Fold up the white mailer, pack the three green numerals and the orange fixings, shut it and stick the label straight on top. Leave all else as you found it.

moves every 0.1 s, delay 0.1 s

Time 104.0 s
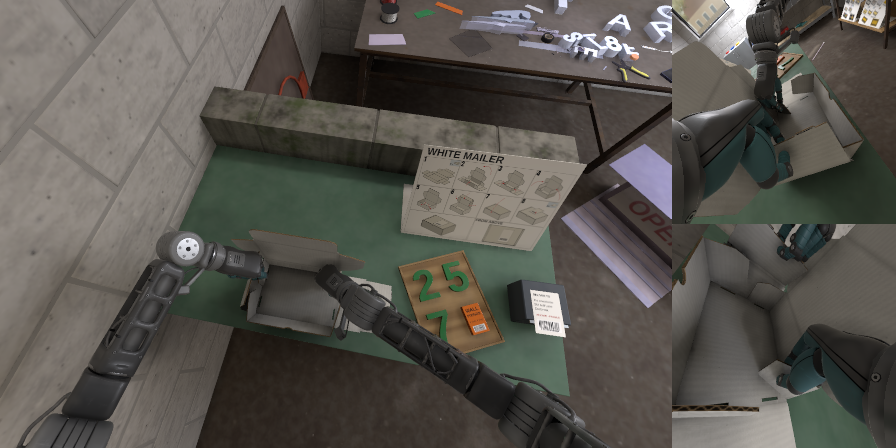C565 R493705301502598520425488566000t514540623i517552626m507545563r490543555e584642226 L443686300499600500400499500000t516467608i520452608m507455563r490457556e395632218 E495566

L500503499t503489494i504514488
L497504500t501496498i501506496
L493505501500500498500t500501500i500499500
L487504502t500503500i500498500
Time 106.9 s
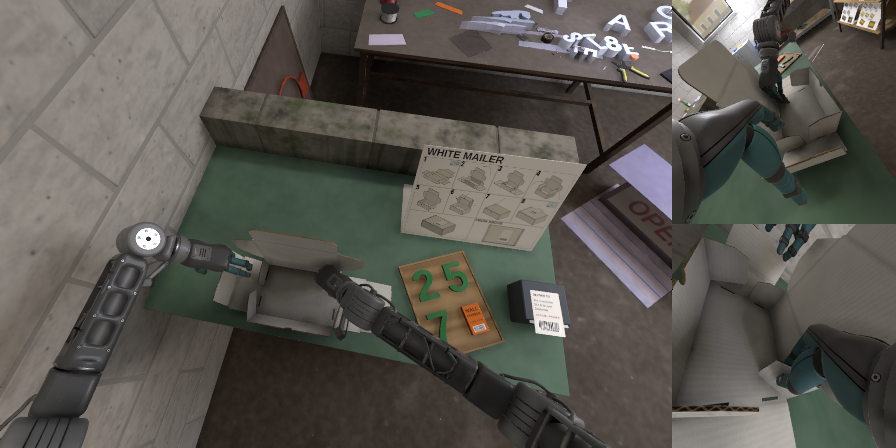C565 R493705300503598520426489566000t514540623i517552626m507545563r490543555e584642226 L425682303501600500400501500096t515513623i523394624m506396625r490460566e389627219 E495566

Lt499517492i500513504m497513501
Lt499514492i501513503m498510501
Lt499508495i501513502m500509501
Li500514501m500509501
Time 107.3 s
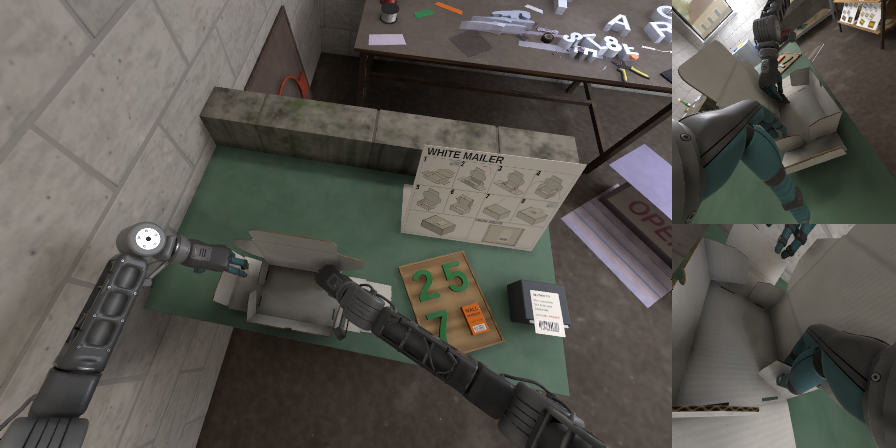C565 R493705300503598520426489566000t514540623i517552626m507545563r490543555e584642226 L425682303501600500400501500096t513530614i523409628m503412627r490460566e389627219 E495566

Li499514501m500509501
Li499513500m500509500
Li499513499m501509500
Li499513498m501509499
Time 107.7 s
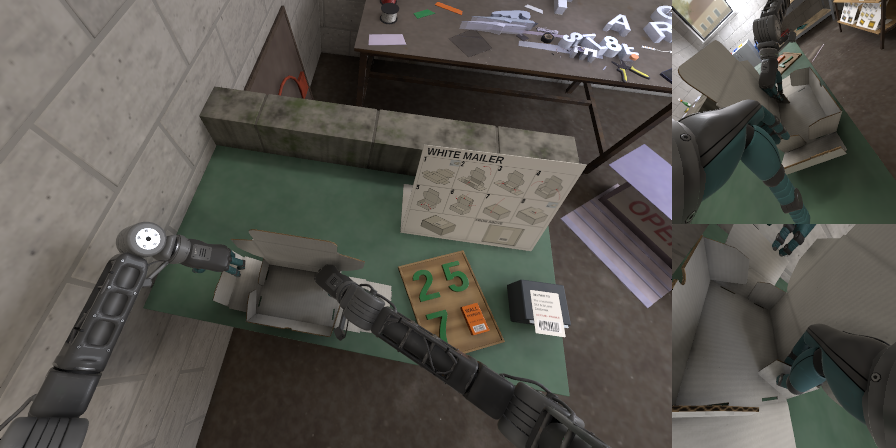C565 R493705300503598520426489566000t514540623i517552626m507545563r490543555e584642226 L425682303501600500400501500092t513531614i522425628m503422627r490460566e389627219 E495566

Li499513497m500509499
Lm500509499
Lm500509499
Lm501508499
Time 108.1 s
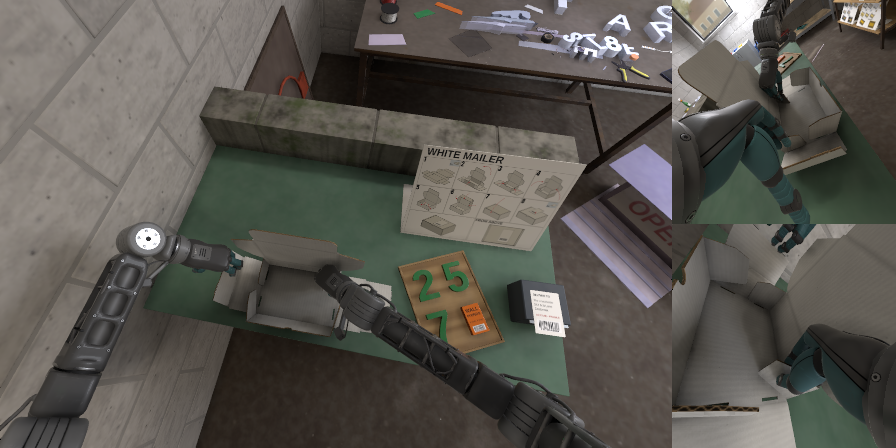C565 R493705300503598520426489566000t514540623i517552626m507545563r490543555e584642226 L425682303501600500400501500078t513531614i521440625m504436626r490460566e389627219 E495566

Le491491503
Le482483505
Le480480506
Le482481507
